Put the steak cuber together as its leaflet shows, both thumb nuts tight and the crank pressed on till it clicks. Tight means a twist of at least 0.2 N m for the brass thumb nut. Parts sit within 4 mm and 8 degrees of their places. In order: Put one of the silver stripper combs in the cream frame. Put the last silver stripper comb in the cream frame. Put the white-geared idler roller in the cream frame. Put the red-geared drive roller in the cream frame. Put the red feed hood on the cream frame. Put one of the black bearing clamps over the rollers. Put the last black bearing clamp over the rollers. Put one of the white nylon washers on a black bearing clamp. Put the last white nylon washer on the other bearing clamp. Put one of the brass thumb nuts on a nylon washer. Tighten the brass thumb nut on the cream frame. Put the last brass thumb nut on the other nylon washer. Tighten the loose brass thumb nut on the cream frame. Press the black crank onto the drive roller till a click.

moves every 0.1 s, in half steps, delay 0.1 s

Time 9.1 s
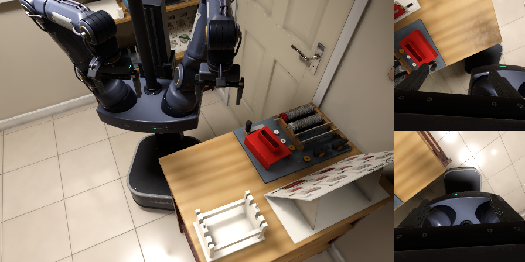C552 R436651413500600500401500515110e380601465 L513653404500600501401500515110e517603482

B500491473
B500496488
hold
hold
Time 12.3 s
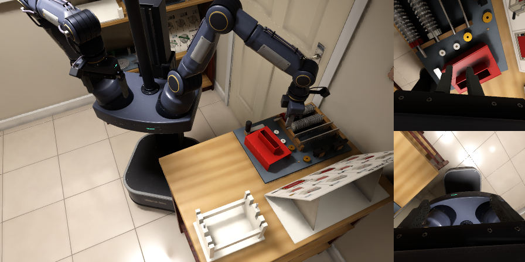C552 R428651415500600500402500521110e374601471 L585702422499600500489500401024e520607451

L567538521500462498500
L569540523500462498500
L569540521500462500500
L564538520498466500500
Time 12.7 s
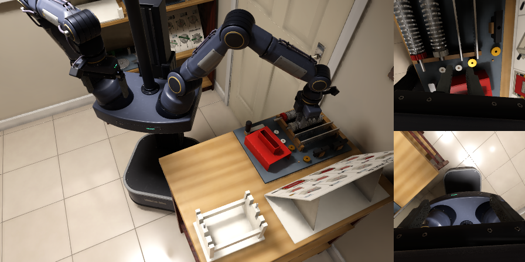C552 R428651415500600500402500521110e374601471 L600710426500600501517501401024e530615442

L556532518498472498500
L540522514500480498500
L519510508
L506502503500496500500
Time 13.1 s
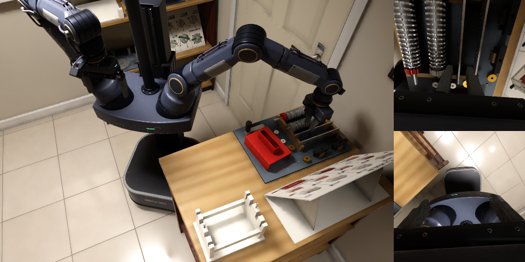C552 R428651415500600500402500521110e374601471 L611717429500600501535501406024e540624437

hold
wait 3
L496498502
L496496502
L496496502
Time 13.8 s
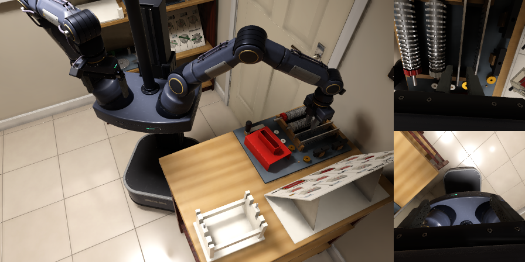C552 R428651415500600500402500521110e374601471 L611717429500600500536500407024e541625437

hold
hold
hold
L509512505
L521528510500500498500
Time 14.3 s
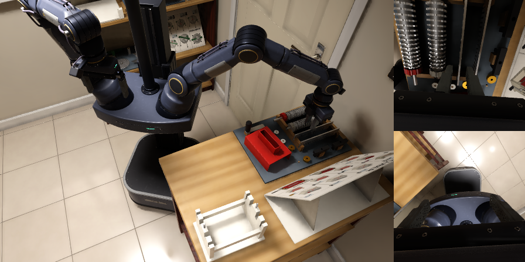C552 R428651415500600500402500521110e374601471 L611717430500600500536500407024e540624437

L527538513
L527538513
L525534511
L521526508
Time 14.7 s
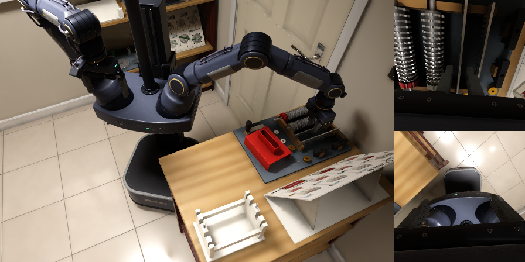C552 R428651415500600500402500521110e374601471 L616724432500600500536500407024e546631436

L511514507
L502504504
hold
hold
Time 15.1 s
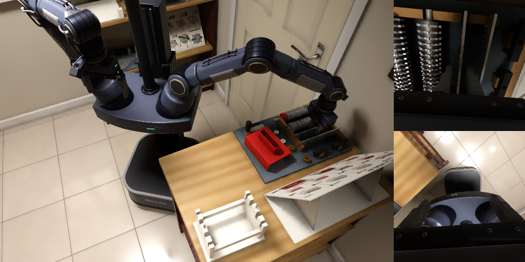C552 R428651415500600500402500521110e374601471 L619728433500600500536500407024e549634436

L498498502500500500476
hold
hold
hold
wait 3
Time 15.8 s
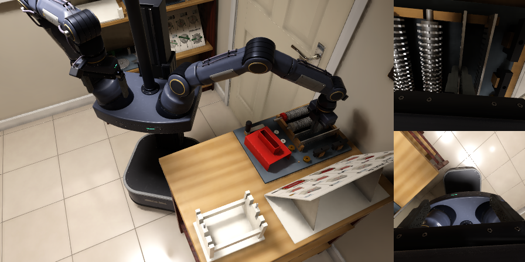C552 R428651415500600500402500521110e374601471 L619728433500600500536500407004e549634436

hold
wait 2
L500468500
L498436498
L489408491
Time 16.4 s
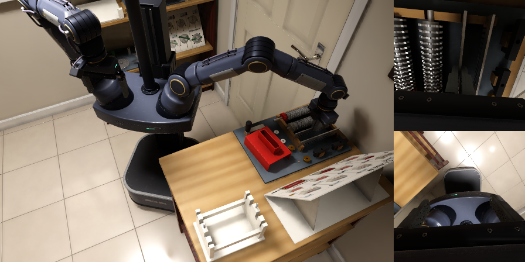C552 R428651415500600500402500521110e374601471 L619724432500600501536500407003e548634436

L478402480
L461408458
L448426439
L438446428
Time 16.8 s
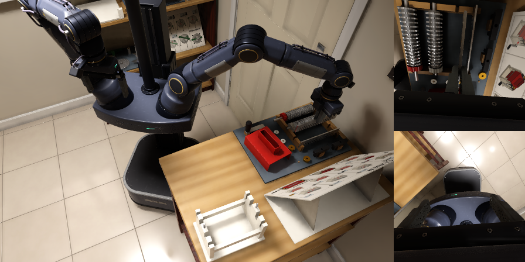C552 R428651415500600500402500521110e374601471 L613705425501600500536500407003e540624437

L434458422
L429470419
L427478417
L427484417498502500500
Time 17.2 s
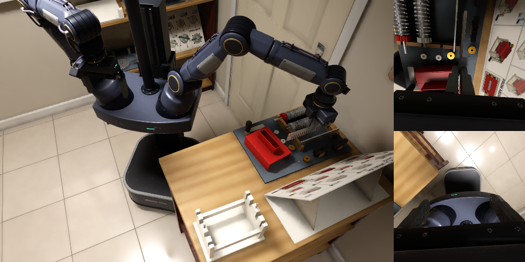C552 R428651415500600500402500521110e374601471 L599697408501600501536500407003e530617437

L429488419
L427488415
L429488417
L427486415
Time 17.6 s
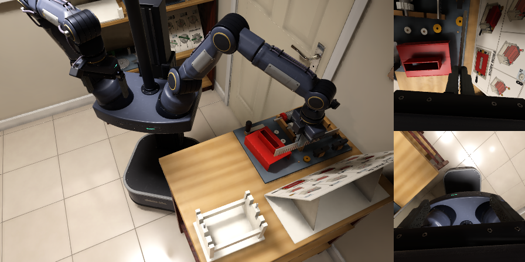C552 R428651415500600500402500521110e374601471 L584695390501600500535500406003e524613435

L427486415
L425488413
L427488417
L429488419
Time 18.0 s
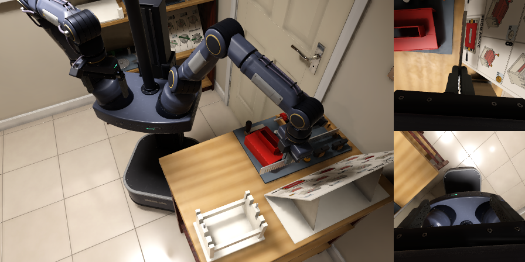C552 R428651414500600500402500521110e374601471 L569693371501600500535500406003e520614430

L427488419500502500500e488516461
L425488415
L429488417
L427488417
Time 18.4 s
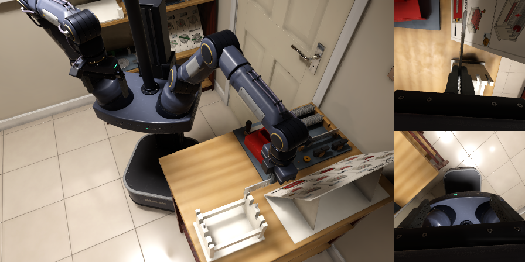C552 R428651414500600500402500521110e374601471 L554691353501600501535500406003e516617422

L427488415
L429492417
L429500419
L432514423
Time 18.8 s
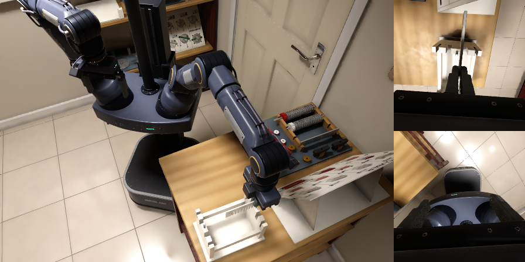C552 R428651414500600500402500521110e374601471 L538689335501600501535500406003e511625409

L436526428
L459536454
L477540476
L491524493
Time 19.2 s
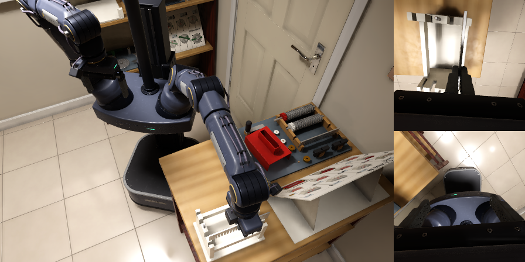C552 R428651414500600500402500521110e374601471 L527696321501600501535500406003e506637397

hold
hold
hold
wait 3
L501496506
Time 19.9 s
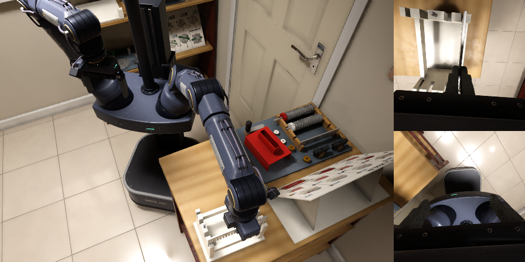C552 R428651415500600500402500521110e374601471 L527698321501600500534500406003e505638396

hold
L498496504
hold
hold
L500500502
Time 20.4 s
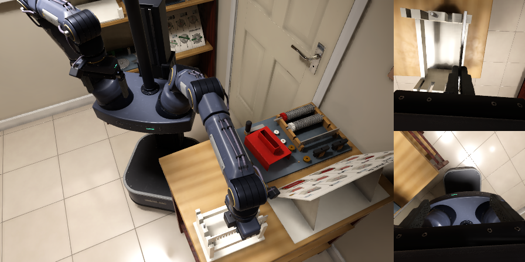C552 R428651415500600500402500521110e374601471 L527698321501600500534500406003e505637397

L500504502
L500506502
L498508504
L498508504
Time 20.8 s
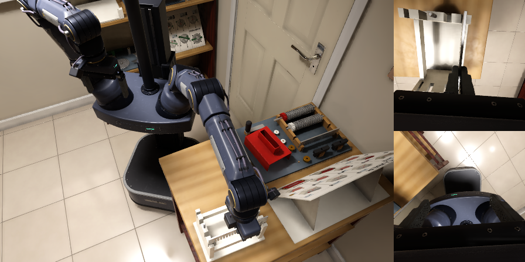C552 R428651415500600500402500521110e374601471 L527700321501600500535500406003e506638396

L498506502
L498506502
L498508502
L498508504
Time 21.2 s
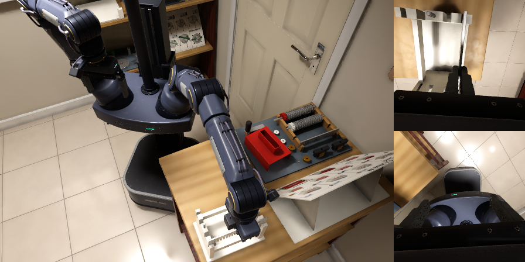C552 R428651415500600500402500521110e374601471 L527702321501600500534500406003e506638396

L498508504
L498508502
L498508502
L498508502
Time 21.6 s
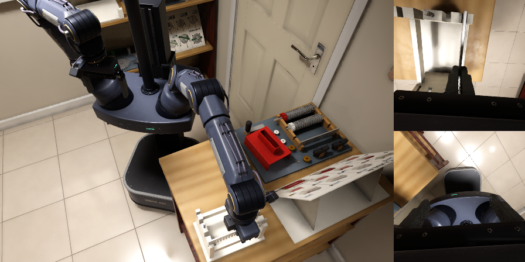C552 R428651415500600500402500521110e374601471 L527705321501600500534500406003e506638396

L498506502
L498508502
L498508502
L498508504
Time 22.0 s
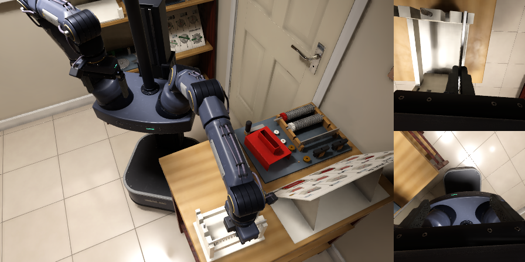C552 R428651415500600500402500521110e374601471 L527707321501600500535500406003e506639396

L498508504
L498506502
L498506502
L498506502
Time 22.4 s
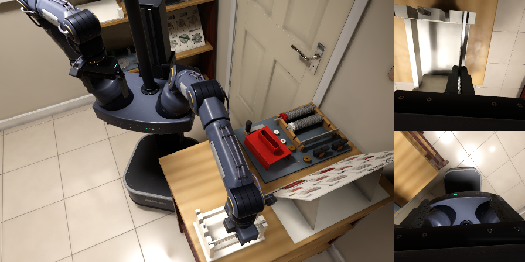C552 R428651415500600500402500521110e374601471 L527709321501600500534500406003e506639396

hold
hold
L498500502500500500513
hold
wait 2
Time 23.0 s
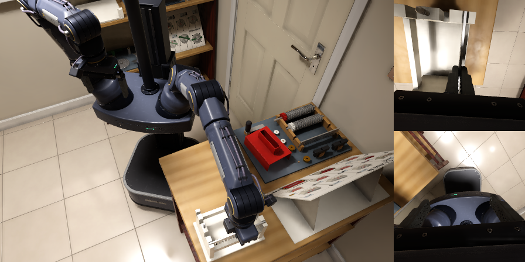C552 R428651415500600500402500521110e374601471 L527710321501600500535500406003e506639396

hold
hold
hold
hold
L501468506
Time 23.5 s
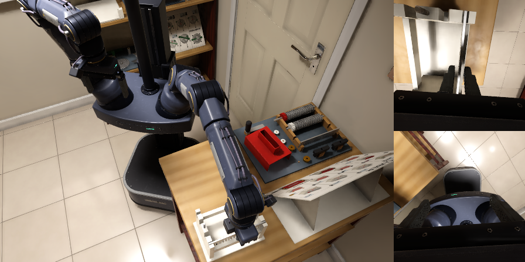C552 R428651415500600500402500521110e374601471 L527710321501600500535500406016e506639396

L507438513500500500508
L525424532
L544432554
L560454572
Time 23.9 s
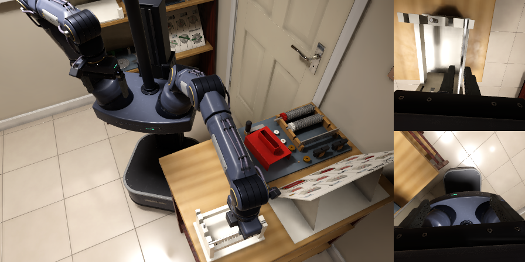C552 R428651414500600500402500521110e374601471 L530700324501600500534500406016e507635399

L569476583
L573496587
L573506585
L573514587
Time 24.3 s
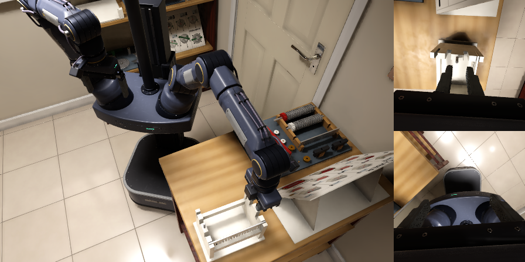C552 R428651415500600500402500521110e374601471 L544695340501600500535500406024e512624411

L571518585
L571520587
L571520585
L571520585500498500500
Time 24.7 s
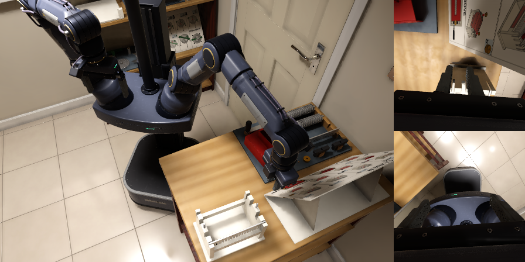C552 R428651415500600500402500521110e374601471 L559699358500600500534500406024e518618421

L571522583
L571522583
L571520585
L569520585
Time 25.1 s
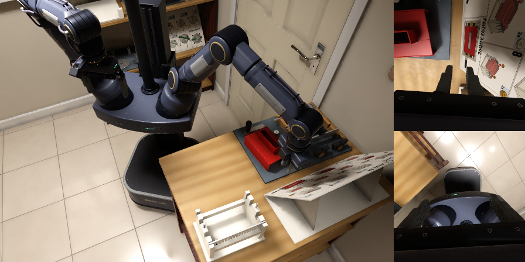C552 R428651415500600500402500521110e374601471 L575704375500600500535500406024e523617427

L569520583
L571522585
L571522583
L571520583
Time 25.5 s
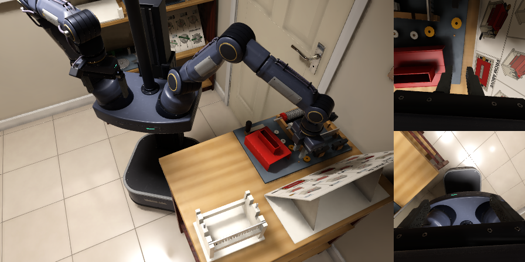C552 R428651415500600500402500521110e374601471 L589708391500600500535500406024e529619431

L571520583
L569520581
L562520576500498500500
L550514561
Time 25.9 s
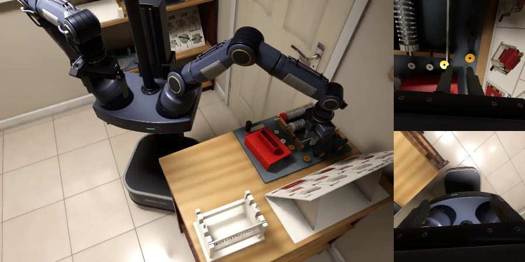C552 R428651415500600500402500521110e374601471 L606714410500600500535500406024e538624433

L539510548
L519504526
hold
L498498502
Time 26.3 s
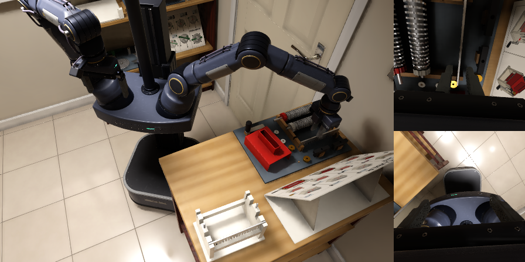C552 R428651415500600500402500521110e374601471 L615717420500600500536500407024e543629435

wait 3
L498498500
hold
L498498500
hold
hold
L509514505
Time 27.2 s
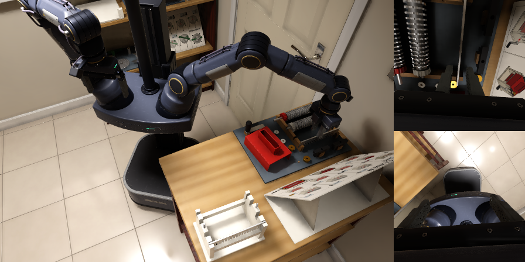C552 R428651415500600500402500521110e374601471 L615717420500600500536500407024e543629435

L519528510
L527538513
L527536513
L525532511
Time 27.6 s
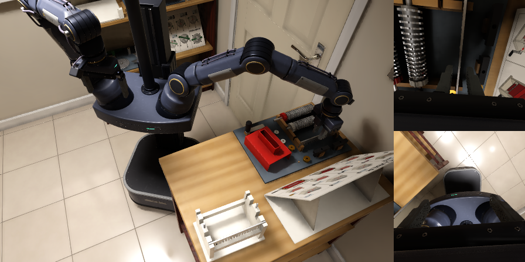C552 R428651415500600500402500521110e374601471 L619723422500600500536500407024e547633434

L521526510
L511516507
hold
hold
